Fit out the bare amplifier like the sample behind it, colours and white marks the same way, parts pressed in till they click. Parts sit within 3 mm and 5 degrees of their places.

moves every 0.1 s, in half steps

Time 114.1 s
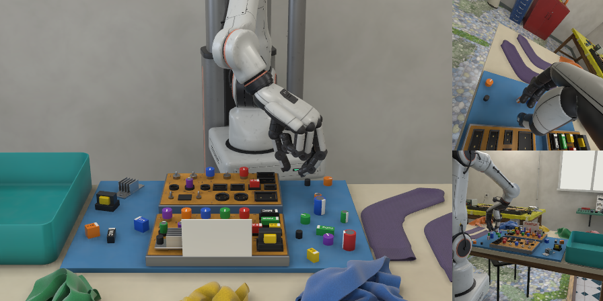C522 R538646592499600501592501462021t521545676i534587678m509587678r486556592l470555584e516545696

R581532469496508498500r500501502
R553540480r500501502
R522538493
R504524500
R498508500498502498500
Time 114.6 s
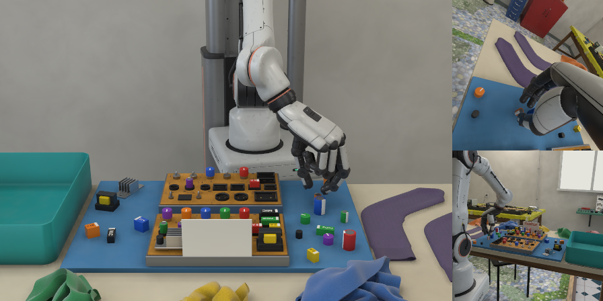C522 R548654588500600501591500459021t521545676i534587678m509587678r486557594l470555584e517546691

R498500500
hold
R500502502
R498512502
R496524502
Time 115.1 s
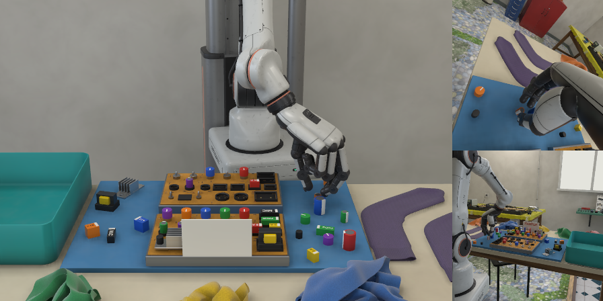C522 R547656588500600500591500458021t521545676i534587678m509587678r486557594l470555584e517546690

R498524500
R500514500
R500506502
hold
hold
hold
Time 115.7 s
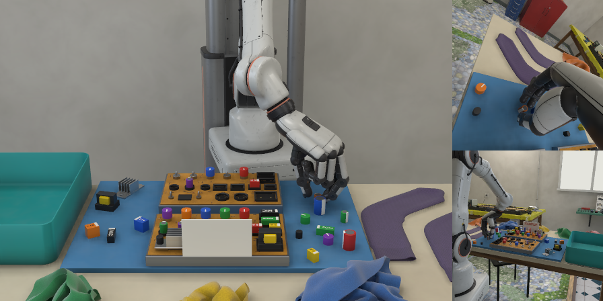C522 R547659588500600500591500458021t521545676i534587678m509587678r486557594l470555584e517546688

R498502502t500504500i500495500m500495500
hold
Ri500495500m500495500
R500500500t500504500i500494500m500495500
Ri500495500m500495500
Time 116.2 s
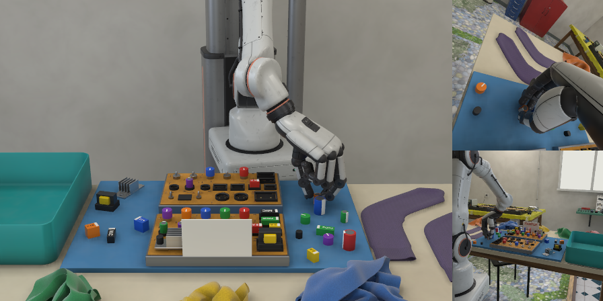C522 R547660588500600500591500458010t521550676i534581678m509581678r486557594l470555584e517546688

Rt500503500i500494500m500495500
Rt500501499i499498499m500500499
R498494502t501505498i499498498m500499498r500500498l500500498
R494470502t501509497i499497498m499498498r500500496l501501496
R486442504500502500500r500500496
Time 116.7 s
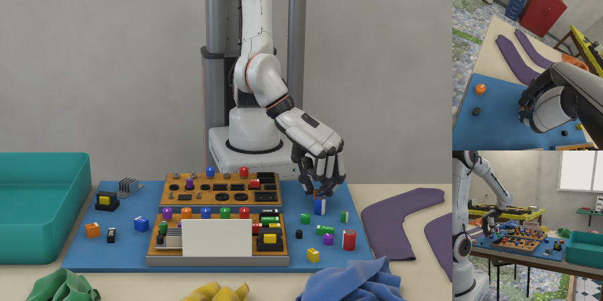C522 R546656588500600500591500458007t521552676i534579678m509579677r486557591l470556582e517546689

R452432510500510500500t501507498r500500496l501501496
R418440515500518500500m500497499r500500496l501501497
R397464517500522500500r500500496l501501497
R385484518502524500500i499495499r500501496l500501497
R381498520502526502500r500501496l500501497
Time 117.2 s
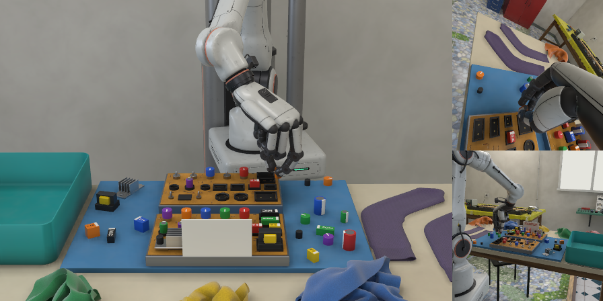C522 R522645592501600499581499442006t522552676i534579678m509579677r486557585l470558577e516544701

R379500520502526502500
R383500520502524502500t500506499r499501496l500501497
R385504520502524504500
R389508520502524504500
R403516517502520502500r500502499l500501499
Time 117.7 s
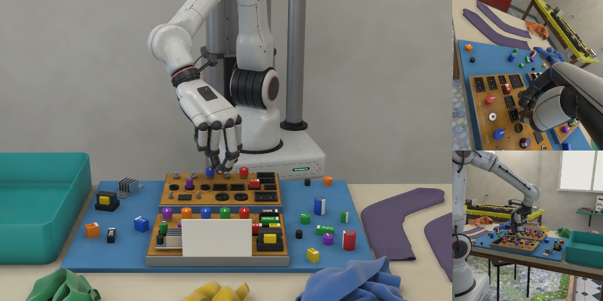C522 R491646598502600499566498425006t521552676i534579678m509579677r486558581l469559573e513544703

R436526510502514502500
R468534505
R490522502502502504500r499502499
R498508502
hold
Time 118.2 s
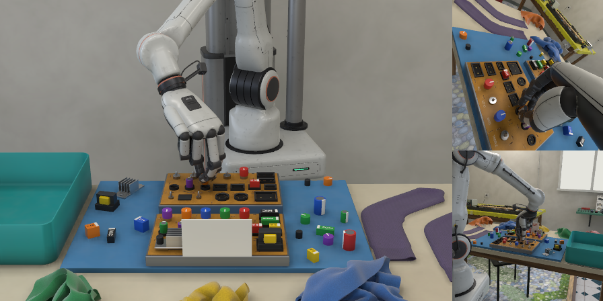C522 R484651599501600500562500422006t521552676i534579678m509579677r485561580l469560573e511544700

hold
R500500500502496500500t501508498i498495498m500497499
R498504498506492496500t502513496i498493497m500494498
R498508498t502514495i498492496m500494497
R500510500t501515495i498490497m500492497
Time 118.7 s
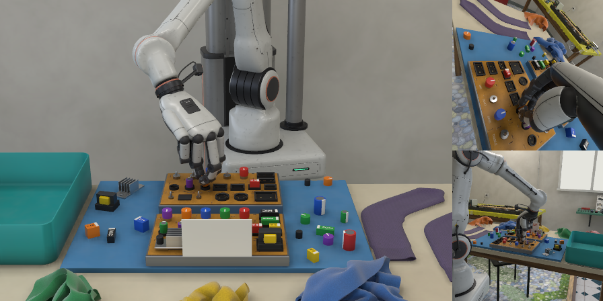C522 R484652598502600503565501424005t521553676i534578678m509579677r485561580l469560573e509545697

R502506500
R500504500
R500502502
hold
R500500502
hold
Rt502518494i498489496m499491496
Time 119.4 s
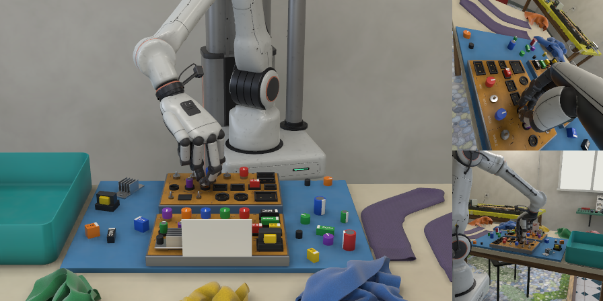C522 R484653598502600503565501424005t521553676i534578678m509578678r485561580l469560573e509545696

R500500500t502523492i497487495m499489495
Rt503524491i497487494m499488494
R500506500i496486494
R500514502t503524491m499488494
R500516502
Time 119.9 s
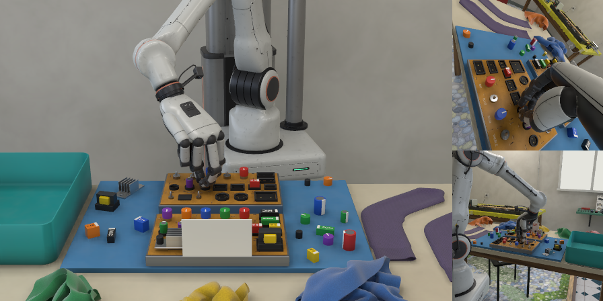C522 R484654598502600503565501424003t521553676i534577678m509578677r485561580l469560573e508545696

R502518502
hold
R500516502i497487495
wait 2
R500506500
R500500500
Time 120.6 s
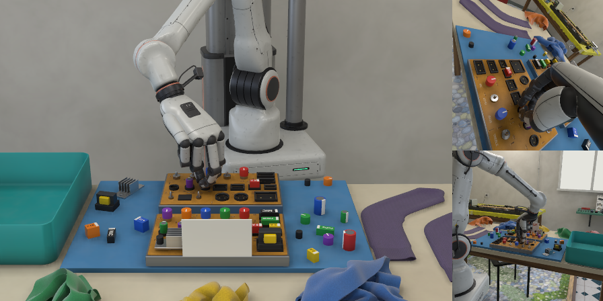C522 R484654598502600503565501424003t521553676i534577678m508578677r485561580l469560573e508545696

R500498500
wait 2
R500498500t501512496i498493497m500494497
Rt500501500i500499500m500499500
R500496500t500499500i500501500m500501500
R500492500t500499500i500502500m500502500
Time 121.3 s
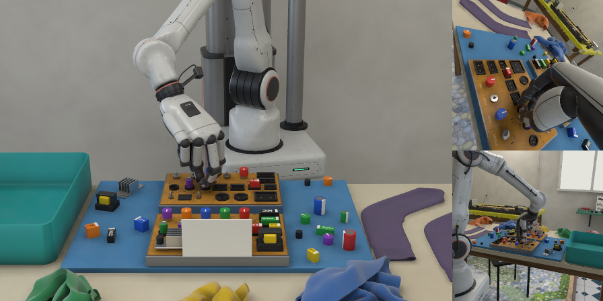C522 R484654598502600503565501424007t521551676i534579678m508579678r485561580l469560573e509545696

R496472496t500499500i500502500m500502500
R486454488t500498500i500502500m500503500
R459460469500504500500t500491500i500510500m500509500r500497504l501497503
R430474446500508500500t500492500m500510500r501496505l500498504
R416490435500510500500r500498509l501497508
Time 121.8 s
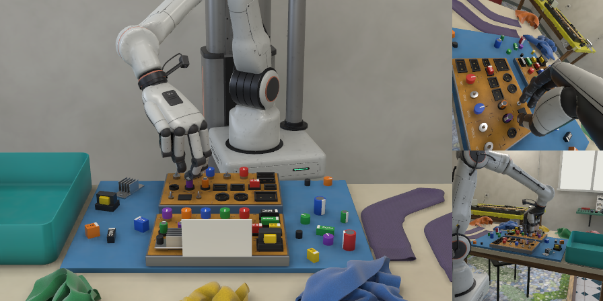C522 R473645589502600503562501422025t521543676i534589678m508589678r486558584l469557576e505546692

R414498435498510502500r500499506l501499504
R412500435498510502500
R414500435498510502500m501500500r500500503l500500502
R412500433496512504500r500500503
R414500433496512504500r500500503l500500502
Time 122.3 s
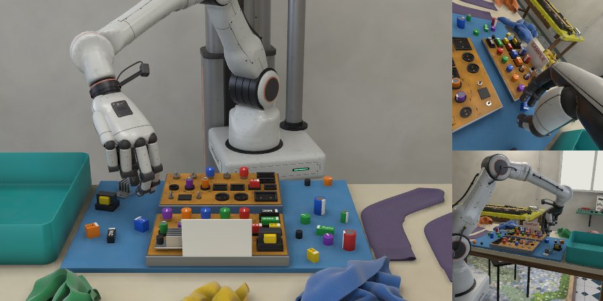C522 R449645571502600502554501416027t521543676i534590678m509591678r486557591l469556581e490556674

R416498435496510502500r500500503l501500502
R414502435496510504500l501500502
R424518442496510504500r500500502
R438534452496508502500l500499502
R463538471
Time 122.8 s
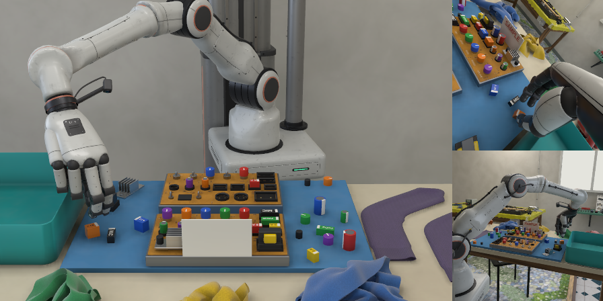C522 R428651555502600502547501412027t521543676i534590678m509591678r486557594l469556584e475573660

R486534490496502504500
R498518498l501500500
hold
hold
hold
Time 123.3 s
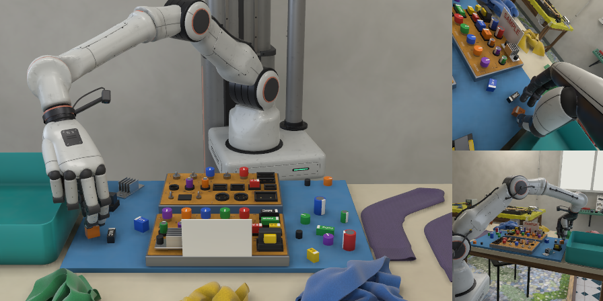C522 R427654554500600500547500412027t521543676i534590678m509591678r486557594l470555585e474575658

hold
hold
R502496504
hold
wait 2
R502512502
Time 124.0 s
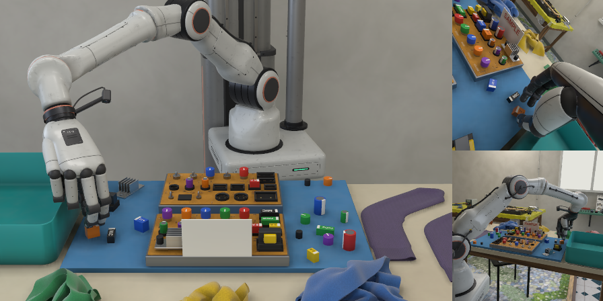C522 R427654554500600500547500412027t521543676i534590678m509591678r486557594l470555585e474574659

R502524502
R502524502
R502514502
hold
hold
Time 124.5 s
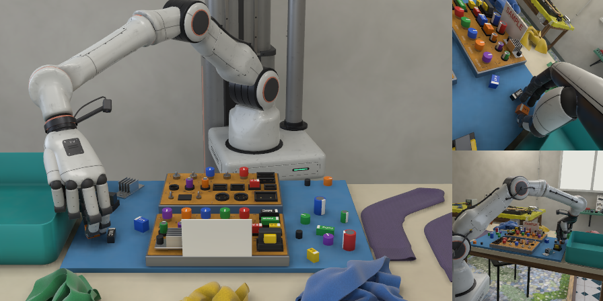C522 R427659554500600500547500412027t521543676i534590678m509591678r486557594l470555585e474575658

hold
R500500502t500504500i499494499m500495500
R502504502
R502502502i500494500m500495500
Rt500503500i500496500m500495500
Rt500503500i500496500m500495500
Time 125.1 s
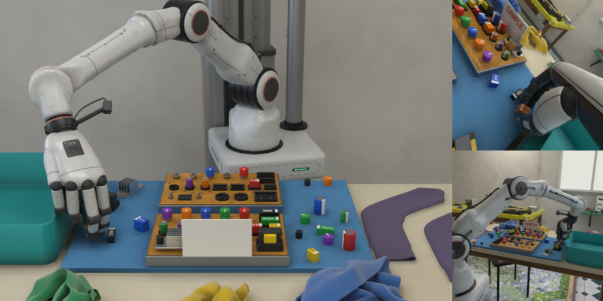C522 R427660554500600500547500412018t521546676i534584678m509585678r486557594l470555585e474575658

Rt500499500i500499500m500499500
Rt501510497i499495498m499496497r500500498l500500498
R502494502t502522493i498490496m499491495r500500496l500500496
R502472504t503531489i497486495m499487494r500500496l501501496
R508444508498502500500r500500496l501501496
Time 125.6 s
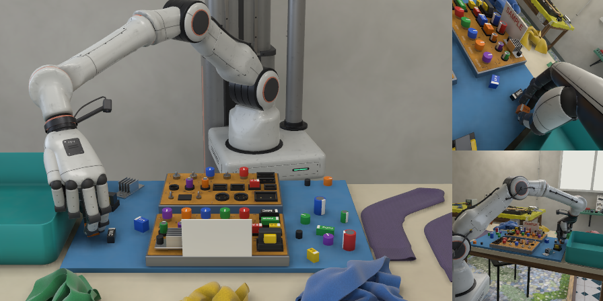C522 R428658555500600500547500412014t521548676i533582678m509583677r486557591l470556581e474575658

R531424521498508500500i497486495m499486494r500500496l501501496
R555426536500512500500r500500496
R574446550502514500500r500501496l500501497
R584472557502518500500r500501496l500501497
R590488559502520500500
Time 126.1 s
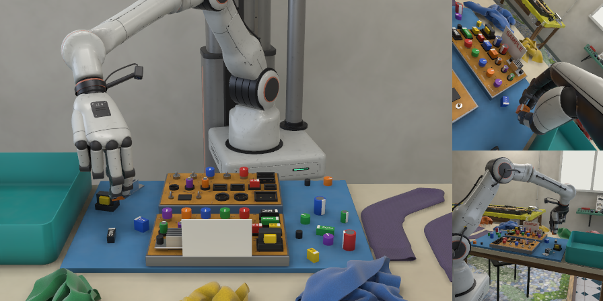C522 R443643565500600500536500407013t521548676i533583678m509583677r486558585l470558576e489557673

R594494563502520498500r500501496l500501497
R592498561500518498500
R590498561500518500500
R590498561502518500500r499502498l500501499
R592498561502518500500
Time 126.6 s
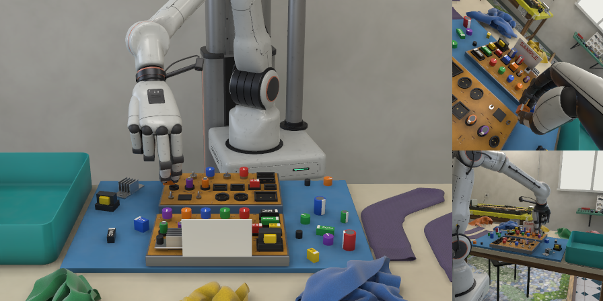C522 R468642581500600499517499401013t521548676i533583678m509583677r486559581l469559573e510545697

R592500561502520498500
R588502559502518498500
R578514553502516500500
R565530544502514498500
R543538529502508498500
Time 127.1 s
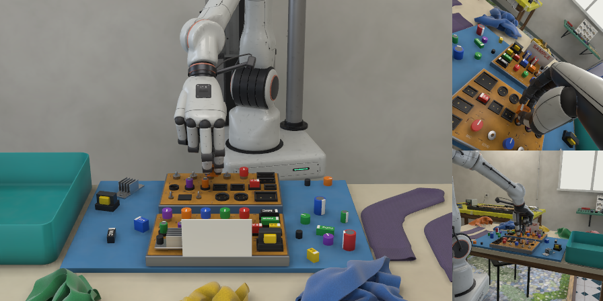C522 R491646596500600499499499400013t521548676i533583678m509583677r486560580l469559572e521544720

R518536511
R504520502
R500506500
hold
hold
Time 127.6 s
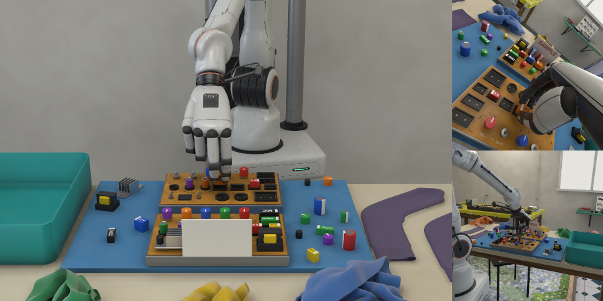C522 R493651598500600500498500400013t521548676i533583678m509583677r486560580l469559572e521544720

hold
hold
R498500500
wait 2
Rt502528490m499487494r500501499
hold
R500500500
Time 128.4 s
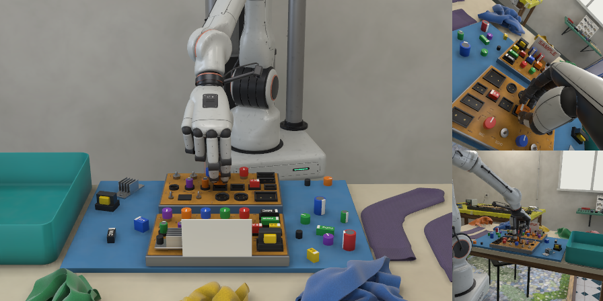C522 R493651598501600500498500400013t521549676i533583678m509583677r486561579l469559572e521544719

R500506500500502496500
R500512500498504494500
R500510500
R500508500498500498500
R500512500
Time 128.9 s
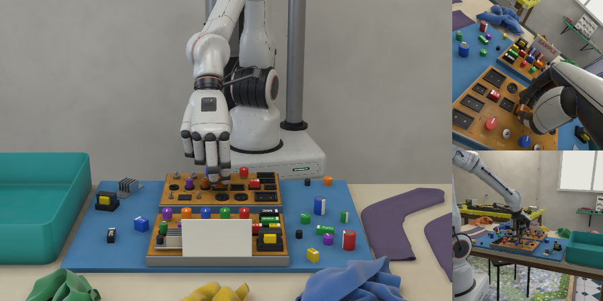C522 R493653597503600498497499400013t521549676i533583678m509583677r486561579l469559572e521544718

R500518502
R500518502
R500520502
Rt504528490
R500518502
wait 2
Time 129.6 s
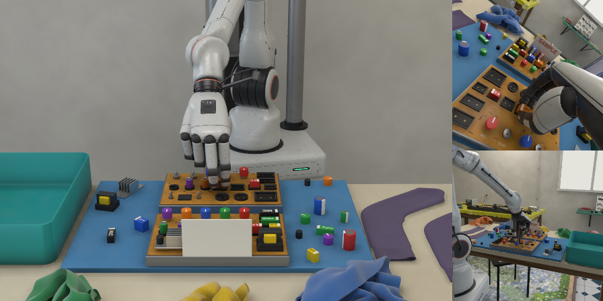C522 R493654598504600498497498400013t521549676i533582678m509583677r486561579l469559572e521544718

R502508502t502515496i499493498m500493498
R500500500t499500500i500499500m500499500
R500498500t500499500i500501500m500501500
R502494500t500499500i500501500m500501500
R504474496500502500500t500499499i500502499m500502499
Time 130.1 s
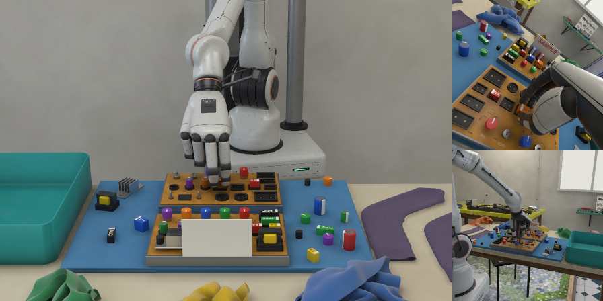C522 R493653597504600499497499400018t521546676i533584678m509585678r486561579l469559572e521544718

R508454488500506500500
R519458471500512502500
R530472453502518502500t500500501i500503501m500502501r500500504l501497504
R536488443502522500500t500500501m500502501r500498505l500498504
R538496441500522500500t500500501r500497510l501497508
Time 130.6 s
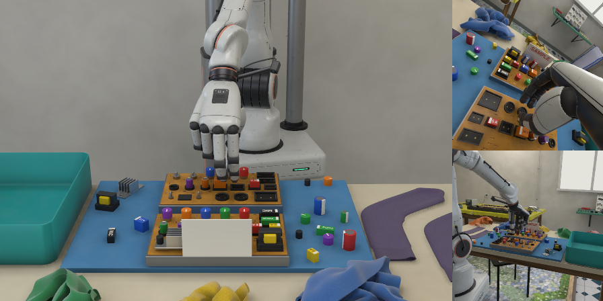C522 R500645586503600499481500402021t521545676i533587678m509587678r486559584l469557576e519544716

R538500443498524500500i501501500m500501500r500499506l500500505
R540498443498524502500r500500505l501499503
R546498434498526502500r500500503l501500502
R550500426498530500500t500499500r500500503l501500502
R551500418500532500500r500500503l500500502
